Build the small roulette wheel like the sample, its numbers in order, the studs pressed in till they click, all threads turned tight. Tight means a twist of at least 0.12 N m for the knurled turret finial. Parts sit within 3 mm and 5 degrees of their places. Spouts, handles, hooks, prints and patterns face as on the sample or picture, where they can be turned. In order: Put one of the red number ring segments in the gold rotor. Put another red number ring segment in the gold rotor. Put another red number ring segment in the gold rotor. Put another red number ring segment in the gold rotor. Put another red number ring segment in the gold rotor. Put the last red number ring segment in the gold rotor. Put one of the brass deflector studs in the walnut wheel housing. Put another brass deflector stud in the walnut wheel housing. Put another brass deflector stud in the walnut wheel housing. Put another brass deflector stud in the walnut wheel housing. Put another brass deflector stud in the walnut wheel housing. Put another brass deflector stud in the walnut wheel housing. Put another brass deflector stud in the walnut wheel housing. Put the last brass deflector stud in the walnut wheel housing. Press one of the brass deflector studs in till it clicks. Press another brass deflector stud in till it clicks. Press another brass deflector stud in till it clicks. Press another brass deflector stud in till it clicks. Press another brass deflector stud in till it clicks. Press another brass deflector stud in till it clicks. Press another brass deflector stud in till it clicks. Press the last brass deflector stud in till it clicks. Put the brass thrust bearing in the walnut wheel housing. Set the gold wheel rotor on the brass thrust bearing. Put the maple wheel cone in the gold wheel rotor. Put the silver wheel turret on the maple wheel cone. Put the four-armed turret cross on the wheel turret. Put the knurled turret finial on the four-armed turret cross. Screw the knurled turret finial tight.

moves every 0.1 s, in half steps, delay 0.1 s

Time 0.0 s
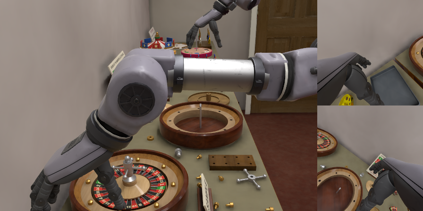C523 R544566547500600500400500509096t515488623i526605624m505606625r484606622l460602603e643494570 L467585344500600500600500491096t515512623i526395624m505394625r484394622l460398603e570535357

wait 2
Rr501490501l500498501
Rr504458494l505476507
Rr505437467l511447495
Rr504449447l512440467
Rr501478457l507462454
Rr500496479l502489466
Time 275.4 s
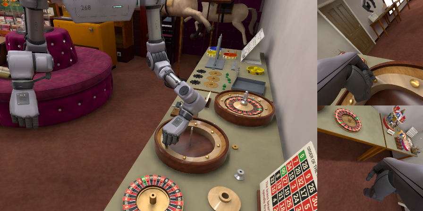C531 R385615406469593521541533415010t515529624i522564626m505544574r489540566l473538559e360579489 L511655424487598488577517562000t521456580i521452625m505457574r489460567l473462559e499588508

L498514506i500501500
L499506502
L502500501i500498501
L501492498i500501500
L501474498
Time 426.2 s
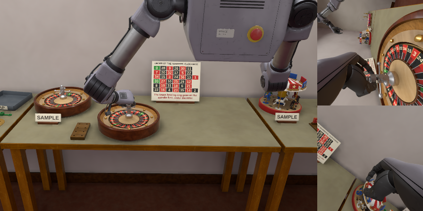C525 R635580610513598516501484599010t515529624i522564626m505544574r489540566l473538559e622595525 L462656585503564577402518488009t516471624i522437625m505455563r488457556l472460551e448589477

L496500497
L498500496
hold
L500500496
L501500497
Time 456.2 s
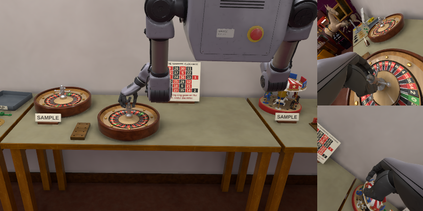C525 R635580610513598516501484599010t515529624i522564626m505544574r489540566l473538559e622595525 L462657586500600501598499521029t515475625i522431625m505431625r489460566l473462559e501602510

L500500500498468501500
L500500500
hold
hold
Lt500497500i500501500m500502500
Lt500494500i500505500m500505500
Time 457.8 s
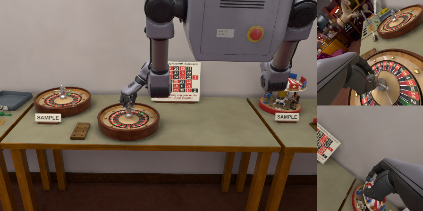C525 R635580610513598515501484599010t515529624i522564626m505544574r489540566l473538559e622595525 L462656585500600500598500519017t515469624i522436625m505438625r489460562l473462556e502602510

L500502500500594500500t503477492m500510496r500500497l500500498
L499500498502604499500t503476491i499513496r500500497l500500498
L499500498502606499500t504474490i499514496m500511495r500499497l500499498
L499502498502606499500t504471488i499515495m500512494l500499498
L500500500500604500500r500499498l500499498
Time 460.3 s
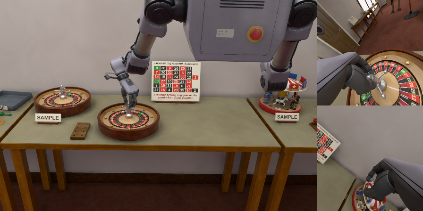C525 R635580610513598516501484599010t515529624i522564626m505544574r489540566l473538559e622595525 L461657585500600500429500571017t515469625i522436626m505438625r488458556l472461551e476584536

Lt502485496i499508498m500506498
Lt500499500i500501500m500501500
Lt500501500i500499500m500499500
hold
Lt500500499i500499500m500499500
Li500498500m500499500
Lt501504500i500495500m500494500
Lt501505500i500496500m500492500r500501505l500501504
Li500498500m500494500r500502506l501502505
Lt500501500m500499501r500502506l501502505
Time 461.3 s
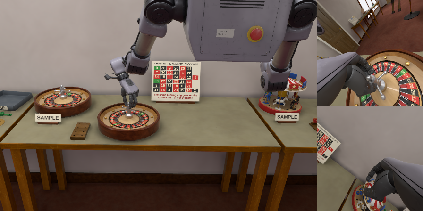C525 R635580610513598515501484599010t515529624i522564626m505544574r489540566l473538559e622595525 L462657585500600500429500570030t515475625i522430626m505430625r488459559l473461553e476584536

L500500500500488500500r500501505l500501504
L500500500500468500500m500502500l500500503
L500500500500442500500
L497500499502416499500r500500501
L499500498502400499500l500500501
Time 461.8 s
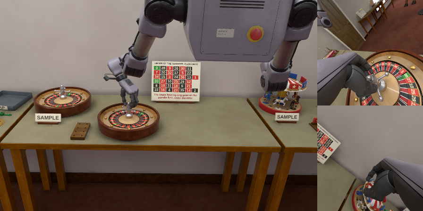C525 R635580610513598516501484599010t515529624i522564626m505544574r489540566l473538559e622595525 L462657585499600500411499546030t515476625i522431626m505431625r489460565l473463559e470588527

L501500497502392499500
L502500499501394497500
L502500499501394497500
L500500500502392499500
L502500499502394499500
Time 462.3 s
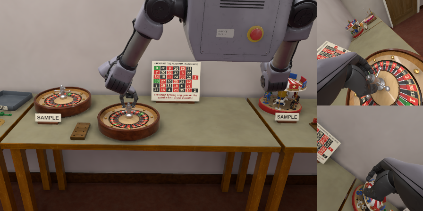C525 R635580610513598515501484599010t515529624i522564626m505544574r489540566l473538559e623595525 L461657585499600499412499453029t515475625i522431626m505431625r489460566l473463560e460595498

L503500501504394498500
L503500501503392501500
L503500501503394501500
L504498503503392501500
L503500501501394502500
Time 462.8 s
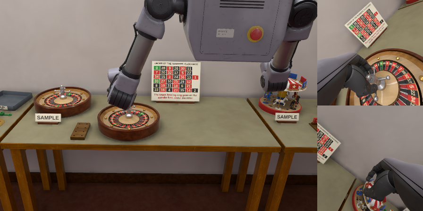C525 R635580610513598515501484599010t515529624i522564626m505544574r489540566l473538559e622595525 L462657585501600499489499401029t515475625i522431626m505431625r489460566l473463560e474602482

L501500502502392504500
L501500502500392504500
L502498504499392503500
L502498504499392503500
L499500503499394503500
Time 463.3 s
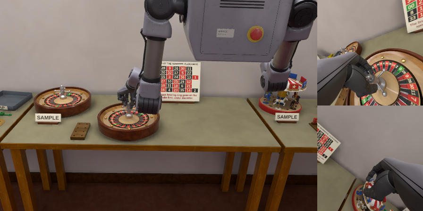C525 R635580610513598516501484599010t515529624i522564626m505544574r489540566l473538559e622595525 L462657585501600500576499435029t515475625i522431626m505431625r489460566l473463560e496605490

L499500503499392503500
L499498503499392503500
L501498502499406503500
L500498500498424501500
L500498500498452501500
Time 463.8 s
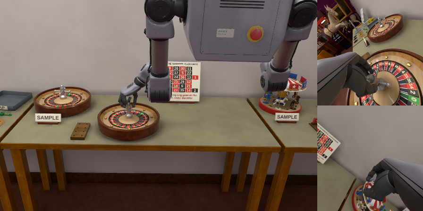C525 R635580610513598516501484599010t515529624i522564626m505544574r489540566l473538559e622595525 L462657585500600501598500520029t515475625i522431626m505431625r489460566l473463560e501601511

L500498500498480501500
hold
hold
hold
Lt500496500i500505500m500503500
Lt500495500i499507500m500505500
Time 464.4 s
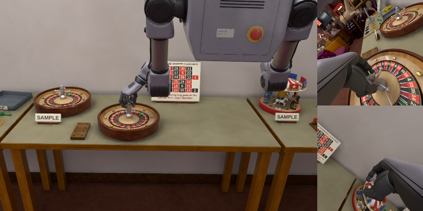C525 R635580610513598516501484599010t515529624i522564626m505544574r489540566l473538559e622595525 L462657585500600500594500534029t515475625i522431626m505431625r489460566l473463560e501600514

Lt500495500i499507500m500505500
Lt500495500i499507499m500505500
Lt500500499i500502499m500505500
Lt500498499i500504499m500501500
Lt501487497i499508498m500504498r500500499l500500499
Lt502477493i499513496m500508496r500500497l500500497
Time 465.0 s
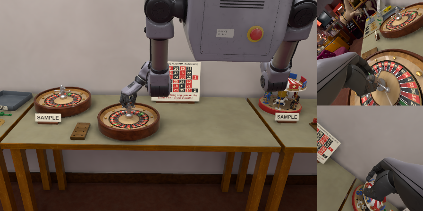C525 R635580610513598516501484599010t515529624i522564626m505544574r489540566l473538559e622595525 L462657585500600500594500534019t515472624i522437626m505437625r489460565l473463559e501600514

Lm500509496
Lt502478493i499513496m500509496r500500497l500500497
L500500500500512500500i499514496m500510496r500500497l500500498
L500500500500532500500l500500498
L502500499500558500500t503477492i499514495r500500497l500500498
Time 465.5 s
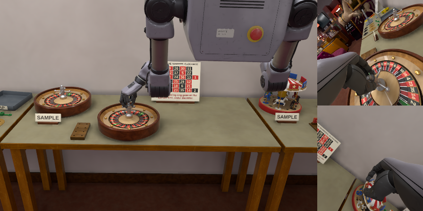C525 R635580610513598516501484599010t515529624i522564626m505544574r489540566l473538559e622595525 L462657586500600500597500524017t515470624i522438626m505438625r489460561l473463555e501601511

L502500499500584500500t503475491i499514495m500511495r500499497l500499498
L502500499500600500500t503473490i499516494m500512494l500499498
L501500497500606500500t503472489i499517494m500513494r500499498l500499498
L501500497500604500500r500499498l500499498
L501500497502604499500
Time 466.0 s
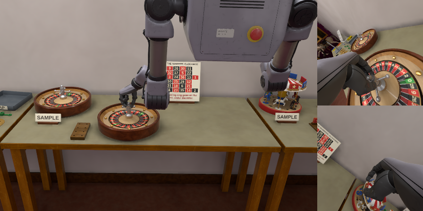C525 R635580610513598515501484599010t515529624i522564626m505544574r489540566l473538559e622595525 L462657585500600499581500441016t515470624i522438626m505438625r488459557l473461552e496605490

L499500498501604497500r500499499l500499499
L499500498499604498500
L499500498500606500500
L498500496502606499500
L498500496501608497500
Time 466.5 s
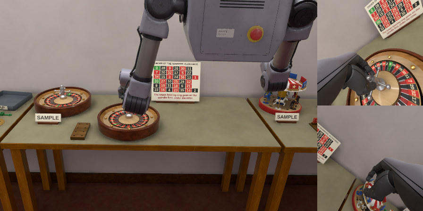C525 R635580610513598515501484599010t515529624i522564626m505544574r489540566l473538559e622595525 L462657585499600500498500400016t514470624i522438626m505438625r488458556l472460551e475602482

L497500499499608498500
L497500499499608498500
L497500499499606498500
L497500499499604498500
L497500499497604499500
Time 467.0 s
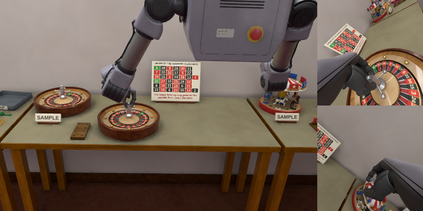C525 R635580610513598516501484599010t515529624i522564626m505544574r489540566l473538559e622595525 L462657585499600501416500446016t514470624i522438626m505438625r488458556l472460551e459595497

L498500501497606499500
L498500501497606499500
L498500501497608499500
L498500501497608499500
L500500500497596499500
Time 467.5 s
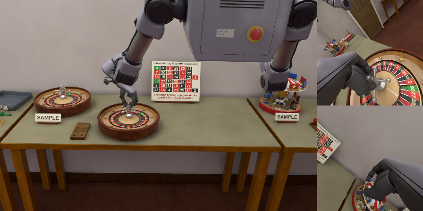C525 R635580610513598516501484599010t515529624i522564626m505544574r489540566l473538559e622595525 L461657585500600501407500538016t514469624i522438626m505438625r488458556l472460551e469588526

L500500500498576501500
L502500499498550501500
hold
L500500500498506501500
hold
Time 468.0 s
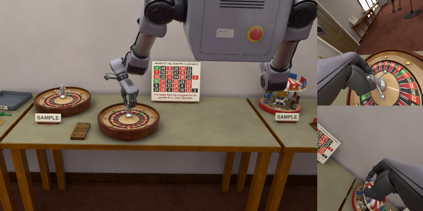C525 R635580610513598516501484599010t515529624i522564626m505544574r489540566l473538559e622595525 L461657585501600501429500570016t514470624i522438626m505438625r488458556l472460551e476584536

hold
Lt502485496i499508497m500507497
Lt500499500i500501500m500501500
Lt500501500i500499500m500499500
hold
L500500500t500500499i500499500m500499500
Lt500500499m500499500
Lt500504500i500495500m500495500
Lt501505500i501492499m500494500r500501505l500501504
Lt501504500i501495499m500496500
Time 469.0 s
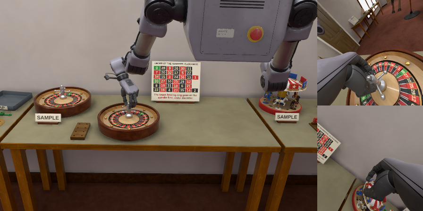C525 R635580610513598516501484599010t515529624i522564626m505544574r489540566l473538559e622595525 L461657585500600500429500570028t514475624i522432626m505432625r488458557l472461552e476584536

Lt501500500m500499500r500501505l500501505
L500500500500488500500i500501500r500501505l500501504
L500500500500468500500r500501505l500501504
L499502498500442500500
L499502498500416500500
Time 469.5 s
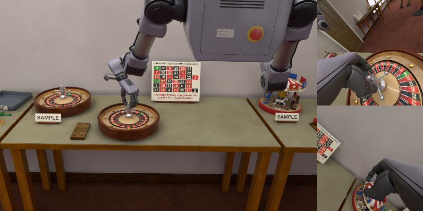C525 R635580610513598516501484599010t515529624i522564626m505544574r489540566l473538559e622595525 L462657585500600500415500553029t515475624i522431625m505431625r489460565l473462559e473586531

L499500498500398500500
L501500497500394500500
L502500499501394497500
L502500499503392496500
L500500500502394499500
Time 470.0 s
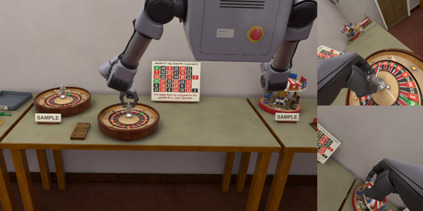C525 R635580610513598515501484599010t515529624i522564626m505544574r489540566l473538559e623595525 L462657585499600499408499462029t515475624i522431625m505431625r489460566l473462559e460594503

L502500499502394499500
L503500501503394501500
L502500499503392501500
L503500501503394501500
L503500501503394501500
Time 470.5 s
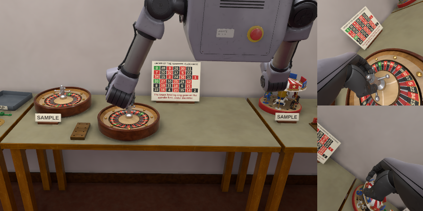C525 R635580610513598515501484599010t515529624i522564626m505544574r489540566l473538559e622595525 L462657585501600499479499402029t515475624i522431625m505431625r489460566l473462559e469600483

L503500501501392502500
L501500502501394502500
L502500504500394504500
L501500502499392503500
L502498504499394503500
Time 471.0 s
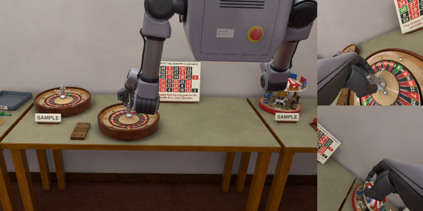C525 R635580610513598516501484599010t515529624i522564626m505544574r489540566l473538559e622595525 L462657585502600500570499428029t515475624i522431625m505431625r489460566l473462559e493605487

L499498503499396503500
L499498503499394503500
L498500501499392503500
L498498501497404504500
L501498502496424502500
